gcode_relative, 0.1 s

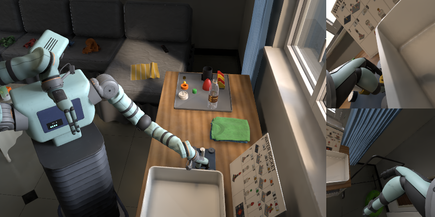R 405 -10 643, 0 0 -100, 100 0 0, 81, tips 13 -10 103, 18 89 104, 3 90 105. L 434 553 30, -1 0 -100, -36 -93 0, 12, tips 13 -23 104, 13 -57 105, 5 -38 52. Base. Camera 1138 -107 1242, -66 40 -63, 53 85 -2

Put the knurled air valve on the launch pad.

T2 G91 G1 X0.1 Y-0.3 Z-0.2 A-0.1 B0.1 C-11.6 S0.0
